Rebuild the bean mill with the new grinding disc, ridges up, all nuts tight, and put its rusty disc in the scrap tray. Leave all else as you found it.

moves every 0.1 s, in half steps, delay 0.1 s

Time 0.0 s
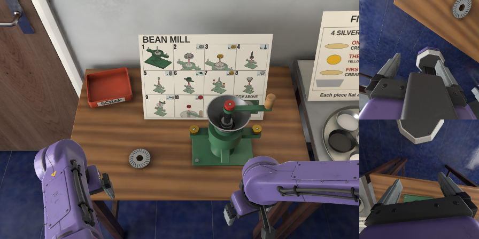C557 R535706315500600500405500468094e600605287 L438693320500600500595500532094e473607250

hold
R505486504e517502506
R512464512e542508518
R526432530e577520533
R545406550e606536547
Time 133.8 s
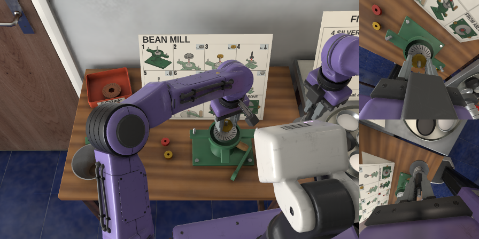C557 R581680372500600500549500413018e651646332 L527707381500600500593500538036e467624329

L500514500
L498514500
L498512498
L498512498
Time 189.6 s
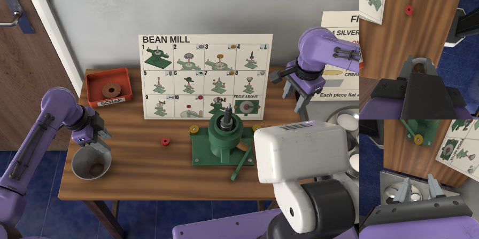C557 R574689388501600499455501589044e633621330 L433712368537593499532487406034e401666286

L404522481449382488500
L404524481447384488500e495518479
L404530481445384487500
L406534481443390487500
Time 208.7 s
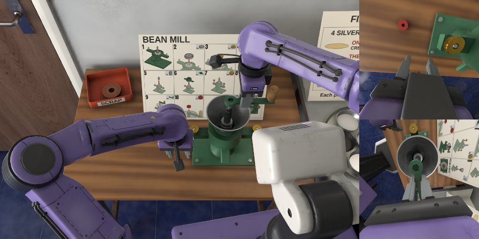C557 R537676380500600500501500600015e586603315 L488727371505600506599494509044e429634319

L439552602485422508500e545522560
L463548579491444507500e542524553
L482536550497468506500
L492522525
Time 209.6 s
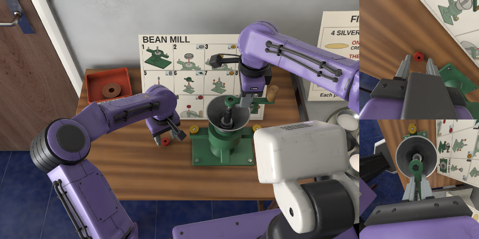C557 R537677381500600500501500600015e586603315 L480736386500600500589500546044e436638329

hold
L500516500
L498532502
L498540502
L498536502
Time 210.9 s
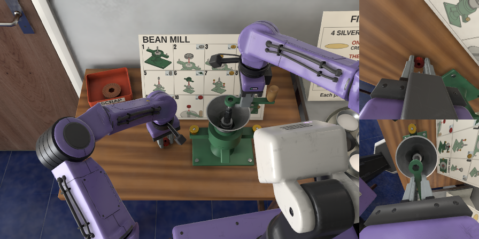C557 R537677381500600500501500600015e586603315 L480743387500600500589500547027e438641331

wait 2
R500500498
R500504498
R500508498500502500500
R500510498
R500512498
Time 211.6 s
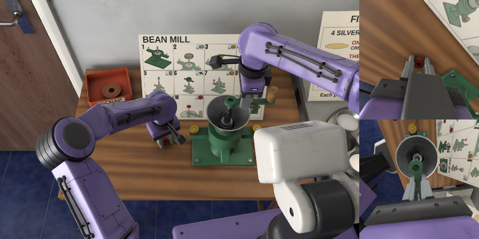C557 R537678380500600500502500600015e586603315 L480743387500600500589500546027e437641331

R500514500
R500514500
R500514500
R500514500
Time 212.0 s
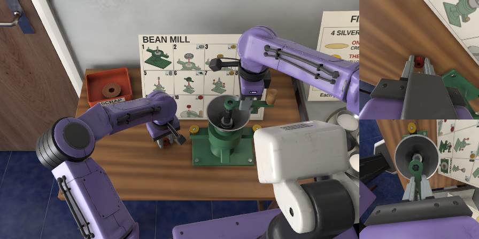C557 R537680380500600500502500600015e585603315 L480743387500600500589500546027e437641331

R500514500
R502514500
R502514500
R500514500
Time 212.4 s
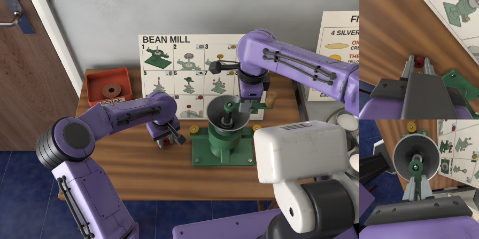C557 R537683380500600500502500600015e585604316 L480743387500600500589500546027e437641331

R500514498
R500514498
R500514500
hold
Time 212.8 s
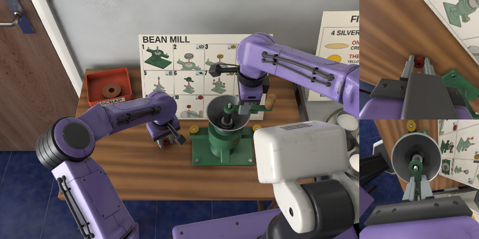C557 R537685380500600500502500600015e584604316 L480743387500600500589500546027e437641331

hold
hold
R500506500500500512500 L500480500500498500500
R500510500500500524500 L500456500e490484484
R500512500501500535500 L506418501500492500500e492466472
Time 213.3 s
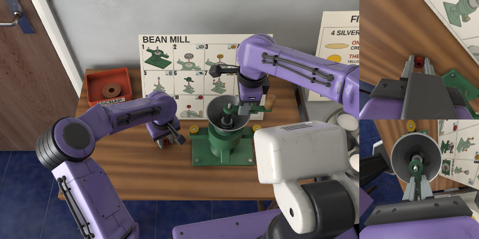C557 R537686380496600500502500600015e587604316 L480741387500600500588500547027e437640330

R500512500501500535521 L514390498498486500500e497452465
R500510500500500524500 L525366498498480500500e512438461
R502504498500500514500 L537354496498476500500e524434461
R511494498500500514500 L552350494498472500500e538432465
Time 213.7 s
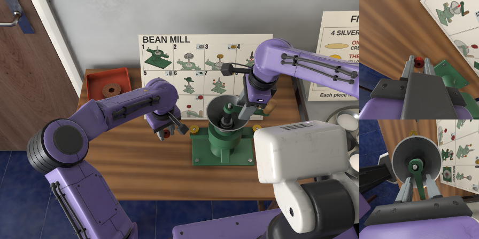C557 R537688381478598500502500600036e596604318 L482723387500600500584500554027e438630324

R523486498501500522514 L562352492498470500500e549434469
R530486501502500539500e607516503 L577358490500466500500e561438473
R534488501502500553500e642534508 L589364490500464502500e573442475
R535492499500500563500e664558514 L599372487500462502500e582448479
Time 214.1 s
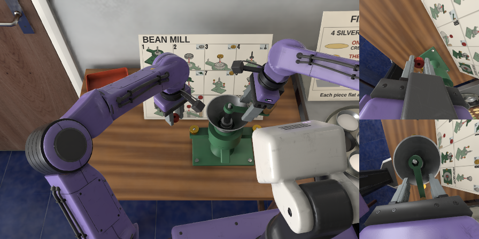C557 R540686380463593501502500600050e611606318 L493698385500600500573500569027e447620319

R535494499500500567500e666578512 L607380489498460500500e592454482
R533494499502500567500e661598509 L614390486498456500500e600462485
R533494499502500567500 L618404484500454500500e603472488
R533494499502500565500 L614436486500456500500
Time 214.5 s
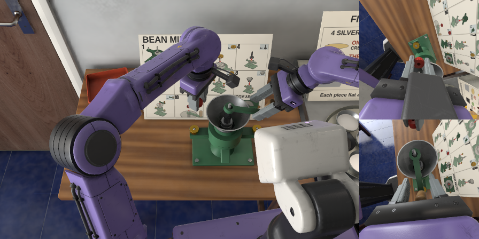C557 R546684380431572501502500600050e639621319 L511678383500600500554501584027e464613316

R533494499501500561500 L599472487500462500500
R520496499501500543500 L566510492500474498500
R508498499501500522460 L535532497500486498500
R500500500501500506460 L510530500500494498500
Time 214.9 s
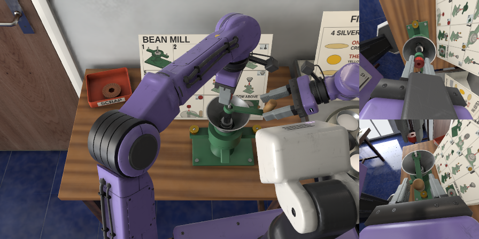C557 R551684380411546502502500600050e654638319 L527673381499600500535501594027e475612316

R496498499500500500460
R498500500500500498490 L498506500
R498500500500500500490
R498500502500500500490 L498500500
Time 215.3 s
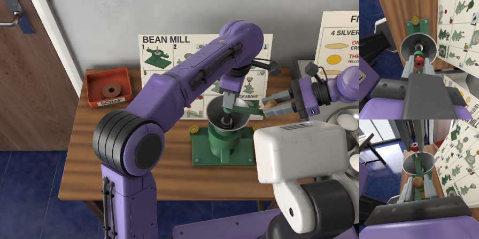C557 R551684380411545501502500600026e654638318 L527676381500600500534500594027e475612316

R498498502498500498500e502502502
R496490501498500486500e493492505
R494482501500500474500e484474501
R494476501501500466500e471458502
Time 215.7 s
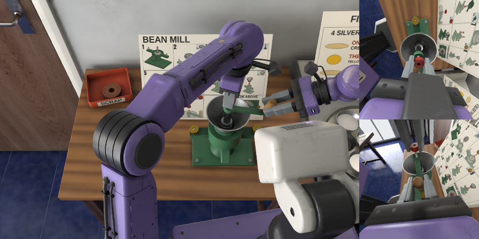C557 R551683380413549501501500600026e653637319 L527676381500600500534500594027e475612316

R492474499499502465500e467452501
R492482499500502476500e476464500
R494490499e486482502
hold
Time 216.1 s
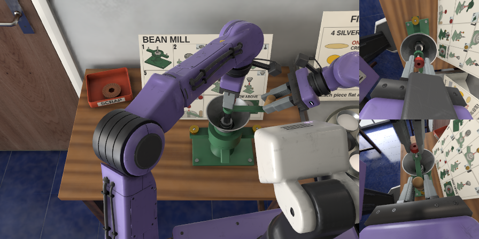C557 R550679380423564501502500600026e649631319 L527676381500600500534500594027e475612316

hold
hold
hold
hold
hold
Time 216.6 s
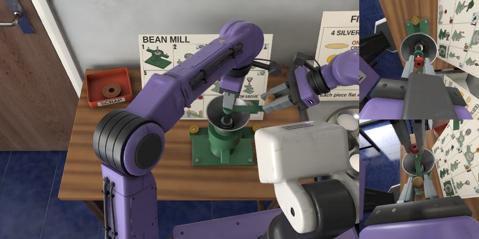C557 R550679380423564501502500600026e649631319 L527676381500600500534500594027e475612316

L498500500
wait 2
L496500499
L494502497
L494504497
L496508497
L498512498
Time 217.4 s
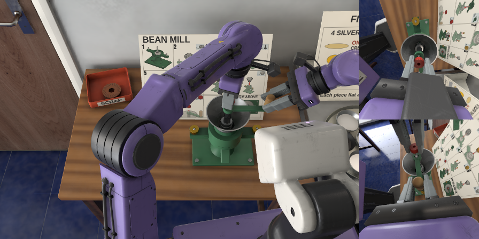C557 R550679380423564501502500600026e649631319 L527677381500600500534500594027e474612316

L498516500
L498516500
L498516500
L498520500
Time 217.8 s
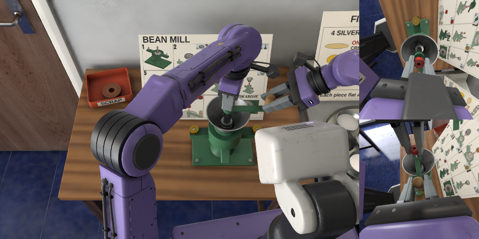C557 R550679380423564502502500600026e649631319 L527678380500600500534500594027e474612316

L498500502500500500500
hold
hold
R498500502
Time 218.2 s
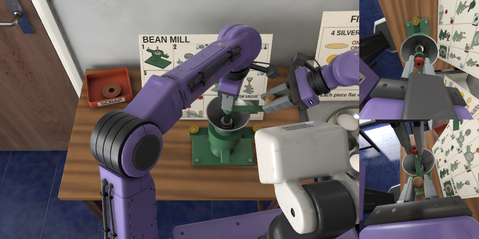C557 R550679380423564501502500600026e649631319 L527678381500600500534500594027e474612315

hold
hold
hold
L502500500
L504500501
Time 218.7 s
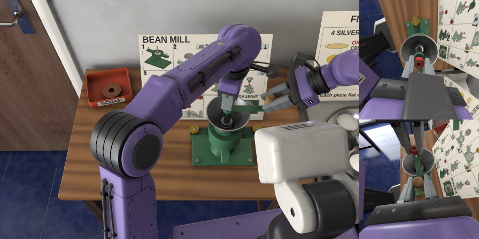C557 R550679380423564501502500600026e649631319 L527678381500600500534500594027e474612316

L504504501
L502508502
L500512502
L500514500
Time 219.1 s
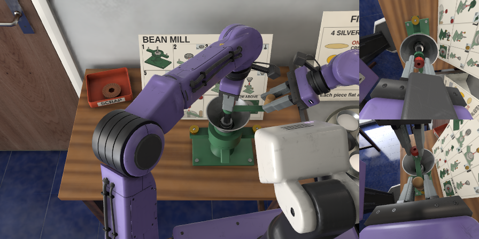C557 R550679380423564501502500600026e649631319 L527679381500600500534500594027e475612316

L500514500
L500510500
L500506500
hold
